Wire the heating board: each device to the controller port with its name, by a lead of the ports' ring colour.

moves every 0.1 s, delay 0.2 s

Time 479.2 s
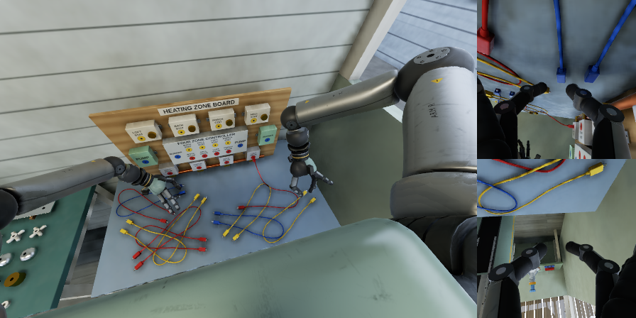C554 R567649317528581448593491536025t500478645i523602629m500520646r477600631e593540325 L423684335559581504481509598025t500522645i523398630m500479646r477398630e376576271

L500504499
L500505499
L500505499
L501504499
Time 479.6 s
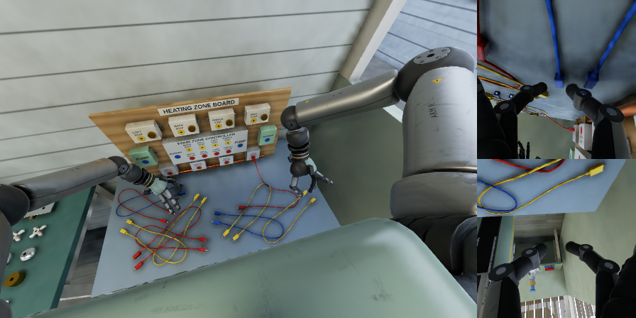C554 R567649317528581448593491536025t500478645i523602629m500520646r477600631e593540325 L423687335559581503482510598025t500522645i523398630m500479646r477398630e378577273

L500504499500500500500
L500505499
L500499499
hold
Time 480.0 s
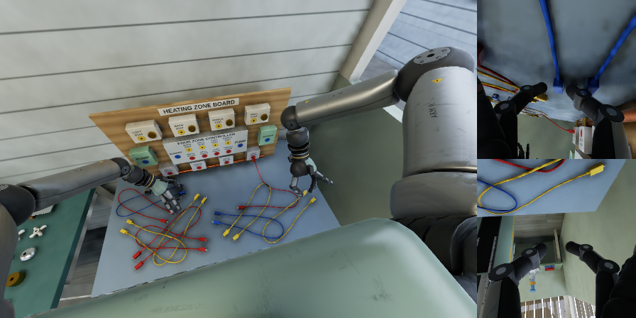C554 R567649317528581448593491536025t500478645i523602629m500520646r477600631e593540325 L423689336559581503482510598024t500521645i523398630m500479646r477398630e379579274

hold
hold
hold
hold
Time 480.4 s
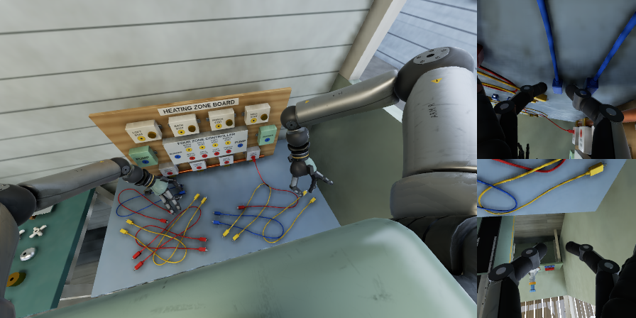C554 R567649317528581448593491536025t500478645i523602629m500520646r477600631e593540325 L423689336559581503482510598024t500522645i523398630m500479646r477398630e379579274

L500499498
L500499498499501499500t500499500m500501500
Lt500495500m500505500
hold
Lt500495500m500505500
Lt500495500m500505500
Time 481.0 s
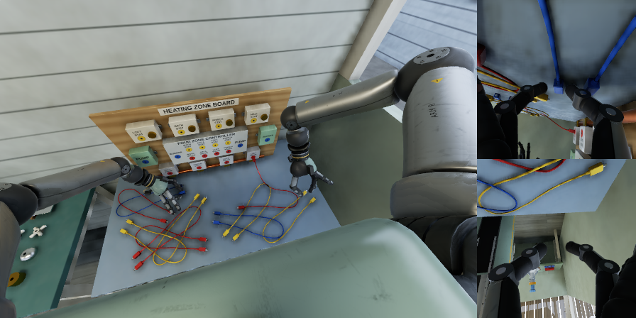C554 R567649317528581448593491536025t500478645i523602629m500520646r477600631e593540325 L423689335559580501483511598020t500520645i523398630m500482647r477398630e380579274

Lt500495500m500505500
Lt500495500m500505500
Lt500493497i500499499m500511495r500499499
Lt500479489i500502502m500533481r500502502
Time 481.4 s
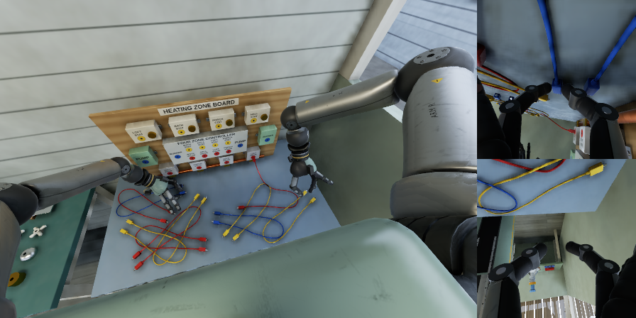C554 R567649317528581448593491536025t500478645i523602629m500520646r477600631e593540325 L423689335559580501483511598012t500516645i523398630m500486647r477398630e380579274

Lt500466478i500505504m500547462r500505504
Lt500464474i500507506m500550456r500507506
Lt500464475i500507505m500550456r500507505
Li500506505r500506505
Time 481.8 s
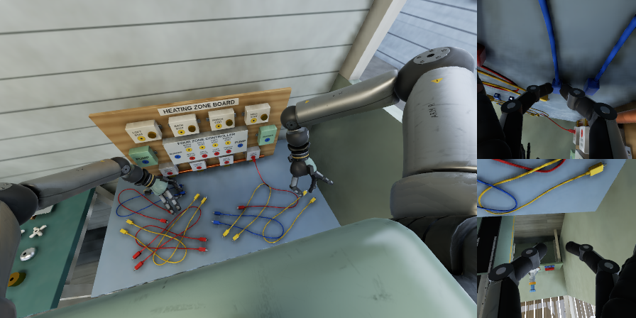C554 R567649317528581448593491536025t500478645i523602629m500520646r477600631e593540325 L423689335559580501483511598007t500513644i523401632m500488646r477401632e380579274

Lt500470480i500507505m500545464r500507505
L500503497t500474482i500507504m500549455r500507504
Lt500476483i500504503r500504503
Li500504502r500503502
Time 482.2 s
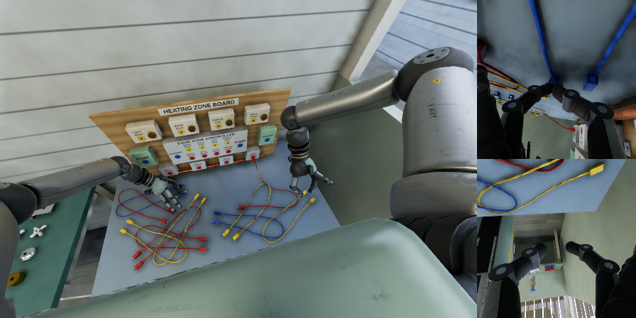C554 R567649317528581448593491536025t500478645i523602629m500520646r477600631e592540326 L423688336560580502483511598000t500503639i523410639m500489647r477410639e379579275

Li500503502r500503502
Li500501501r500500499
L500499499500500500500i500502501r500499499
Li500500499r500501500
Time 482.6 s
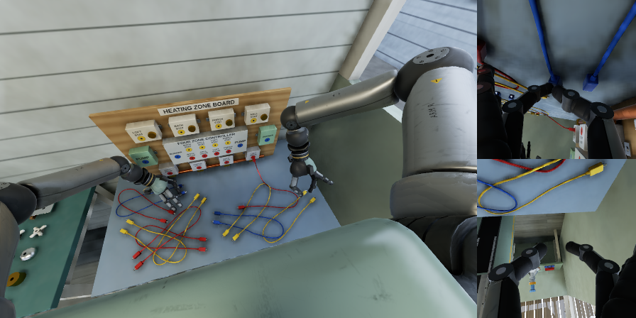C554 R567649317528581448593491536025t500478645i523602629m500520646r477600631e592540326 L423688336560580502483511598000t500503639i523415642m500489647r477414642e379578274

Li500499499r500505502
Li500501500
Li500504502r500505502
Lr500504502
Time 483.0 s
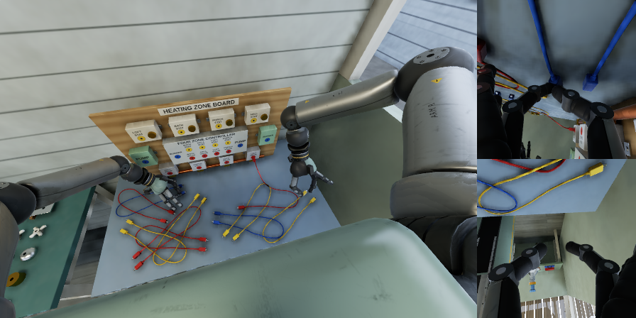C554 R567649317528581448593491536025t500478645i523602629m500520646r477600631e593540325 L423687336560580501483511598000t500503639i523415642m500489647r477416642e379578274

L500499499i500504502
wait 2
Lt500476484i500502501m500549455
Lt500485491i500495497m500540469r500494497
Lt500503502i500486492m500515491r500484491
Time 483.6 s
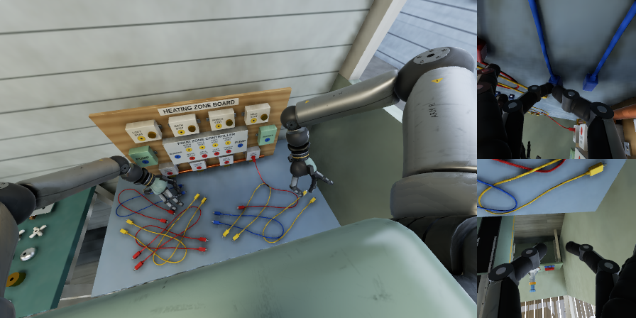C554 R567649317528581448593491536025t500478645i523602629m500520646r477600631e593540325 L423687336560580501483511598000t500503639i523420644m500489647r477422645e379578274

Lt500517506i500481488m500493499r500482489
Lt500520506i500482487m500489500r500484489
Lt500519505i500490492m500485503r500488491
Lt500515503i500495495m500492502
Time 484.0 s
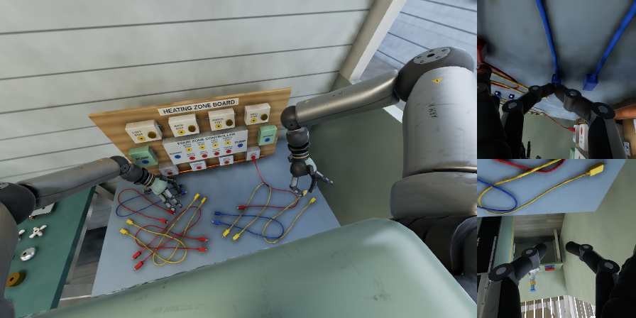C554 R567649317528581448593491536025t500478645i523602629m500520646r477600631e593540325 L423687336560580502483511598003t500511642i523405636m500490644r477407637e379578274

Lt500506501i500498498m500498501
Lt500499500
L501501498t500496499m500501500
L500502497
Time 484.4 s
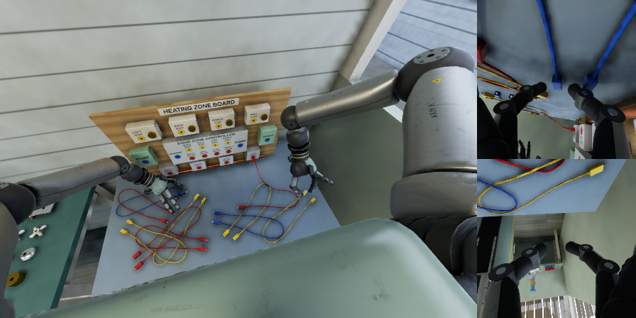C554 R567649317528581448593491536025t500478645i523602629m500520646r477600631e593540325 L423687336560580502483511598030t500526646i523398630m500479647r477397629e379578274

L500498497
L500492498
L500488499
L500488499
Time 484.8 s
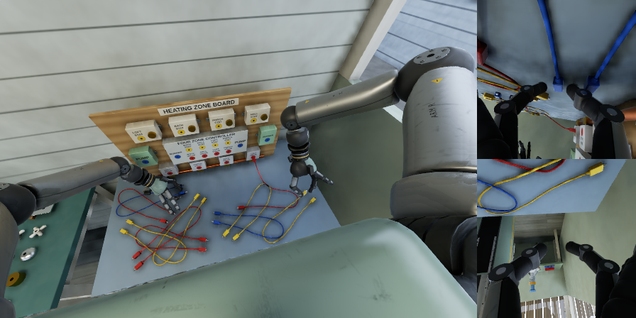C554 R567649317528581448593491536025t500478645i523602629m500520646r477600631e593540325 L423688335560580501483511598026t500523645i523398629m500479647r477397629e379578274

L501492499
hold
hold
hold
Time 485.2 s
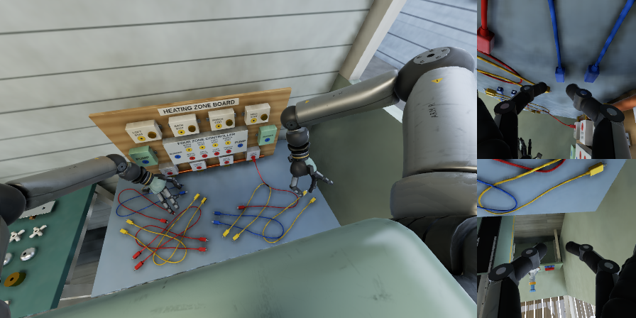C554 R567649317528581448593491536025t500478645i523602629m500520646r477600631e593540325 L423684335560580502483511598025t500523645i523398629m500479647r477397629e377576273

L500501499501500501500
L500503498502499501500
L500504498502499501500
L500504498502500501500
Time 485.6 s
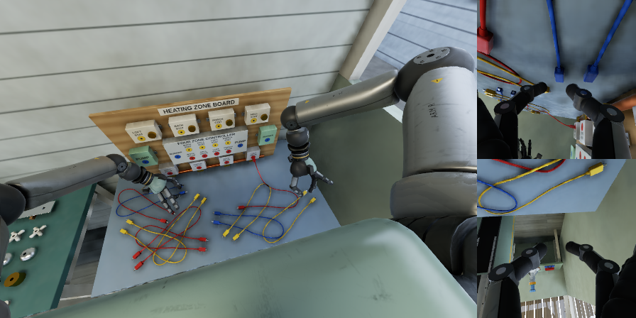C554 R567649317528581448593491536025t500478645i523602629m500520646r477600631e593540325 L423684335559581503482509598025t500523645i523398629m500479647r477397629e377576272

L500504498
L500505498
L500505499
L500504499
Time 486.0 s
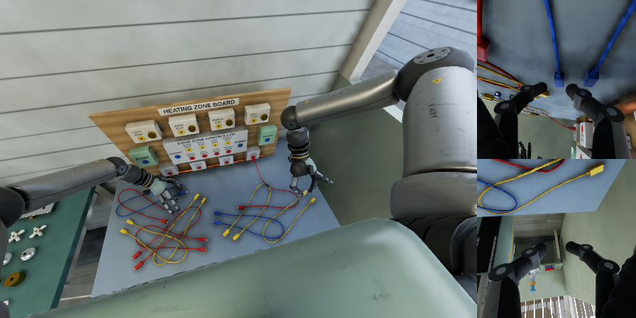C554 R567649317528581448593491536025t500478645i523602629m500520646r477600631e593540325 L423687335558581504482508598025t500523645i523398629m500479647r477397629e377577272

L500504499
L500504499
L500504499
L501504499
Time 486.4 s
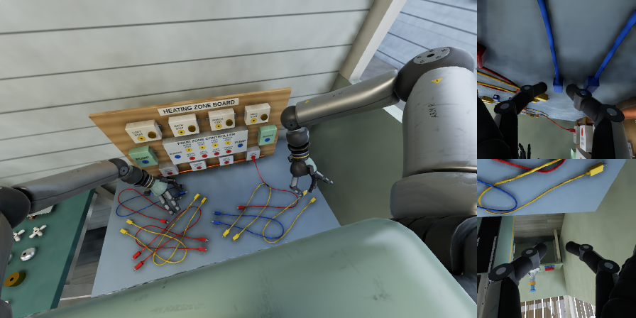C554 R567649317528581448593491536025t500478645i523602629m500520646r477600631e593540325 L423689335558581504482508598025t500523645i523398629m500479647r477397629e378579272

L500499499
hold
L501499498
hold
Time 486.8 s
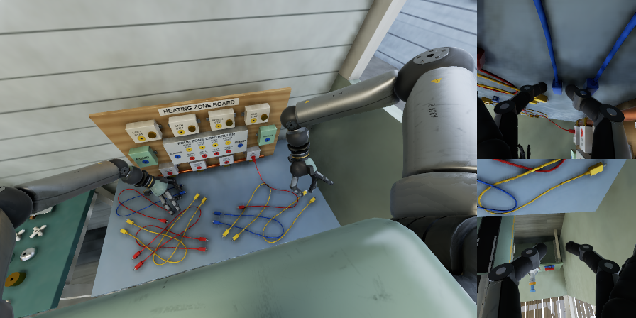C554 R567649317528581448593491536025t500478645i523602629m500520646r477600631e593540325 L422689335558581505482507598025t500522645i523397629m500479647r477397629e378579273

hold
hold
hold
L501498499t500499500m500503499
Lt500496500m500506500
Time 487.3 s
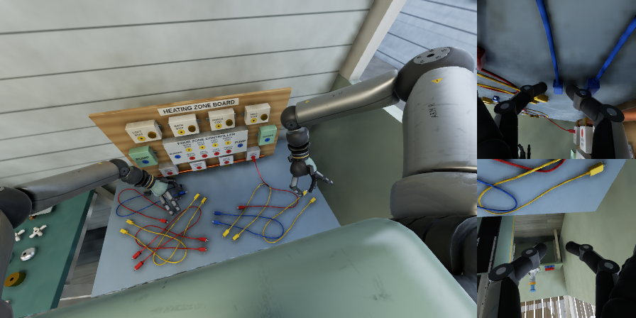C554 R567649317528581448593491536025t500478645i523602629m500520646r477600631e593540325 L423689335558581504482508598025t500522645i523397629m500479647r477397629e378579272

L500499499
Lt500496500m500505500
Lt500496500m500506500
Lt500496500m500505500
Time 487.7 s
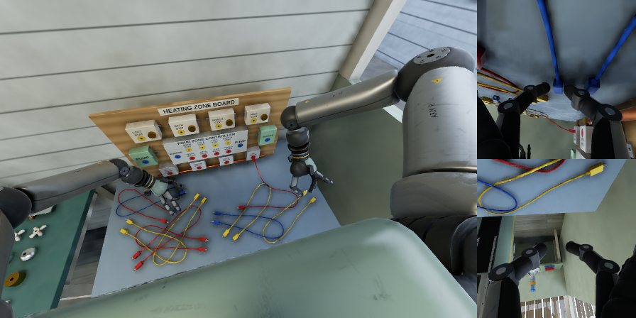C554 R567649317528581448593491536025t500478645i523602629m500520646r477600631e593540325 L423689335558581504482508598017t500519645i523397629m500484647r477397629e378579272

Lt500496500m500505500
Lt500493498i500501501m500511495
Lt500479489i500504504m500533480r500503503
Lt500466479i500506505m500547461r500506505
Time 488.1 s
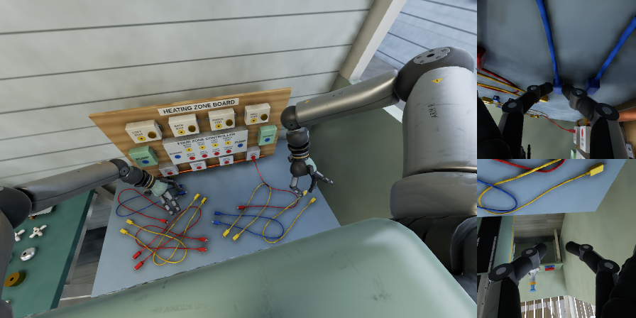C554 R567649317528581448593491536025t500478645i523602629m500520646r477600631e593540325 L423689335558581504482508598011t500516645i523397629m500488647r477397629e378579272

Lt500463474i500506505m500549455r500508506
Lt500464475i500506505m500550455r500506505
Lt500465476i500506505r500506505
L500499499i500506505r500507505
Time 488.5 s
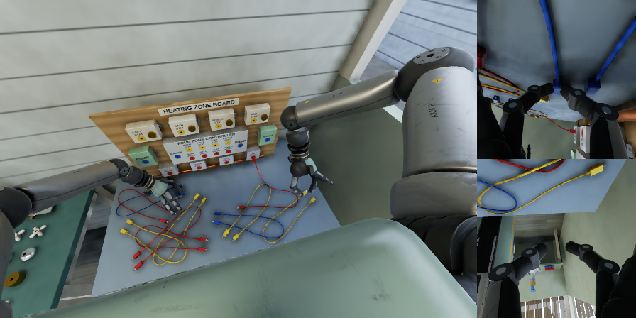C554 R567649317528581448593491536025t500478645i523602629m500520646r477600631e593540325 L423689335558581504482508598006t500514643i523402633m500490646r477404635e378579272

Li500507505r500506504
L500498498i500508506
L501490494500501500500r500504502
L503481488501504500500i500506504r500504503
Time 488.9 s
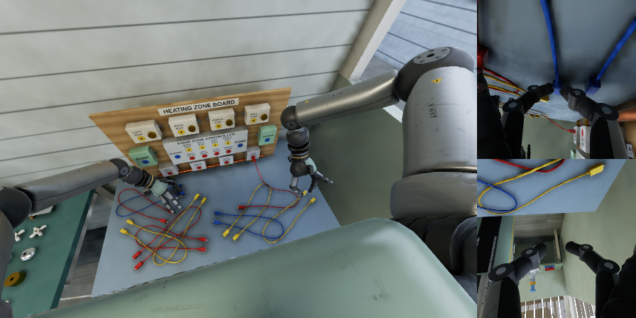C554 R567649317528581448593491536025t500478645i523602629m500520646r477600631e593540325 L423689335558581504482508598006t500514643i523405635m500490646r477411640e378579272

L505480477503514501500i500503502r500505503
L506488469505524501500
L505502476504520500500i500502501r500499499
L503515488502511499500i500502501r500500499
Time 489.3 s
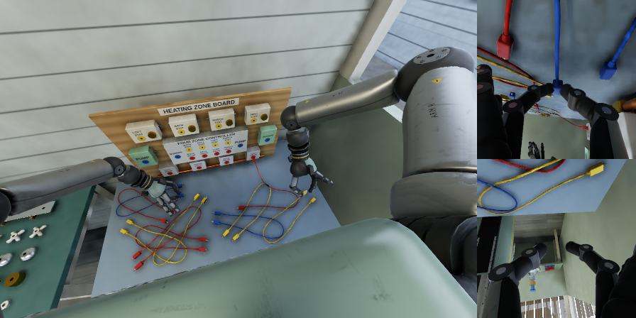C554 R567649317528581448593491536025t500478645i523602629m500520646r477600631e593540325 L425682326557582496501504600006t500514643i523411640m500489646r477416643e374572270

L501514496
L500505498500501500500i500503501r500503501
Lr500505502
Li500504502r500505503
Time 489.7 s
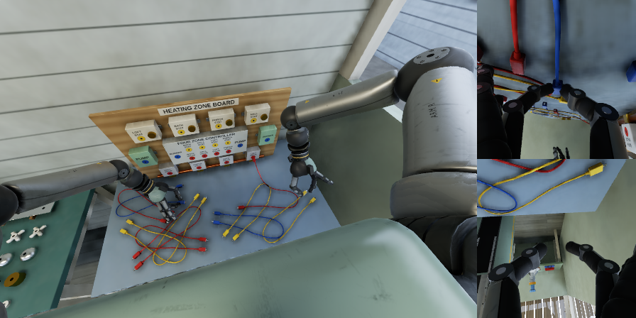C554 R567649317528581448593491536025t500478645i523602629m500520646r477600631e593540325 L425687323557582492511502599006t500514643i523414641m500490646r477417642e376574272

Lt500465477i500505502r500504502
hold
L500501500i500504502
L501503500
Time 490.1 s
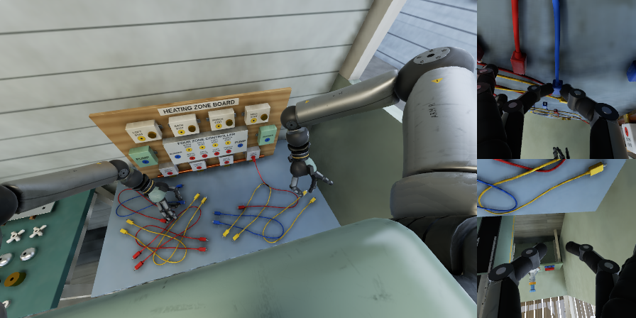C554 R567649317528581448593491536025t500478645i523602629m500520646r477600631e593540325 L425687323557582492511502599006t500514643i523419644m500489646r477422645e376574272

L501504500
L500505499
L500504498
L500499498
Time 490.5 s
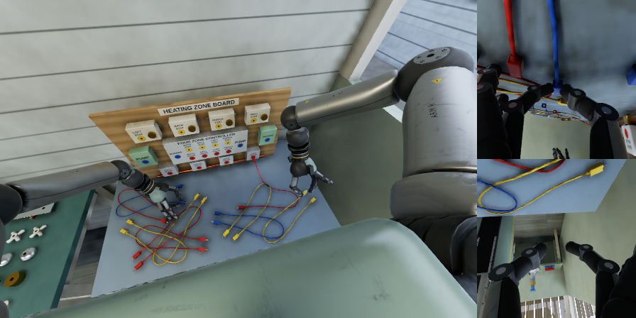C554 R567649317528581448593491536025t500478645i523602629m500520646r477600631e593540325 L426688323557582492511502599006t500514643i523421645m500489646r477423645e376575272

hold
hold
hold
hold
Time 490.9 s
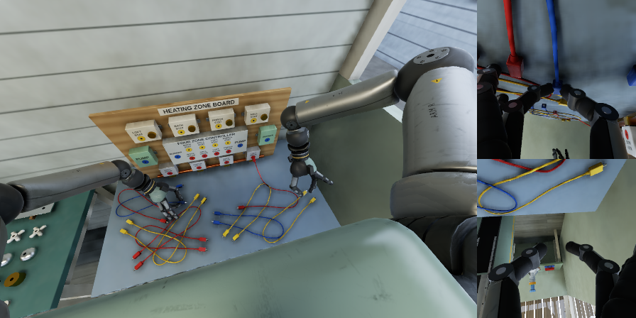C554 R567649317528581448593491536025t500478645i523602629m500520646r477600631e593540325 L426688323557582491511503599006t500514643i523421645m500489646r477423645e377575273

L500499499
Lt500474486m500540472
Lt500492497m500514495
Lt500501500i500499500m500501500
Li500499500m500500499
Lt500500499i500501500m500500499
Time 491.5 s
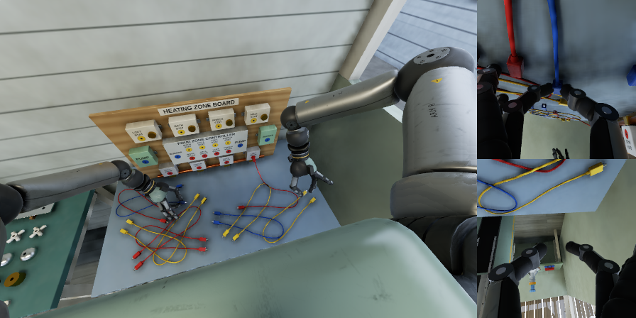C554 R567649317528581448593491536025t500478645i523602629m500520646r477600631e593540325 L426688323557582491511503599007t500514644i523421645m500489646r477423645e377575273

Lt500500499i500501500m500500499
Lt500502500m500498500
Lt500507501i500493496m500493500r500491495
Lt500508501i500487493m500492500r500484491
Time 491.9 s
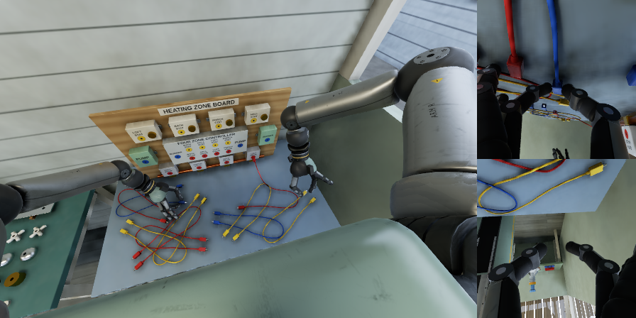C554 R567649317528581448593491536025t500478645i523602629m500520646r477600631e593540325 L425688323557582492511503599012t500516644i523421645m500487646r477423645e377575273

Lt500506501i500484490m500495500r500483490
L500498499t500502500i500486491r500485490
L500493498t500499500i500489491r500490492
L500488499i500493494r500493494
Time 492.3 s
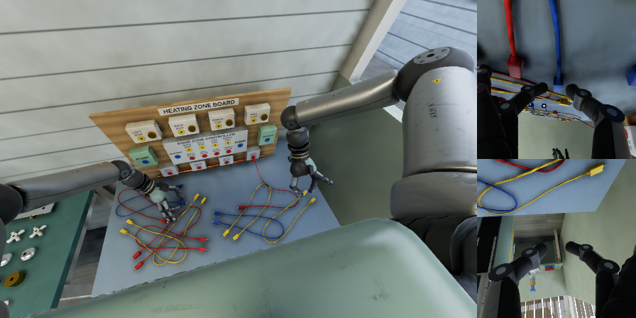C554 R567649317528581448593491536025t500478645i523602629m500520646r477600631e593540325 L425688323557582492511502599025t500523644i523407637m500480646r477407637e376575272

L500490499i500497497
L500494498i500496496
Li500496496
L500499499
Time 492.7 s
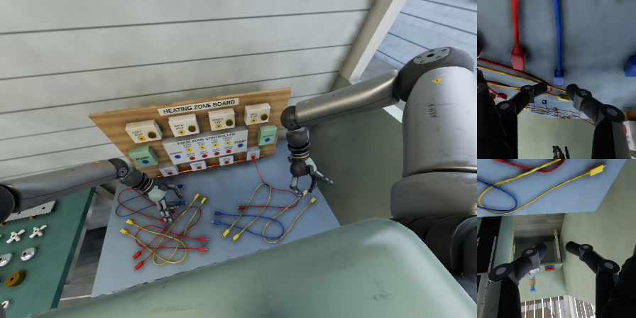C554 R567649317528581448593491536025t500478645i523602629m500520646r477600631e593540325 L425685323557582492511502599024t500522644i523402633m500480646r477399630e375573272

hold
hold
Li500496496
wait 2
L501499498
Li500496496
hold
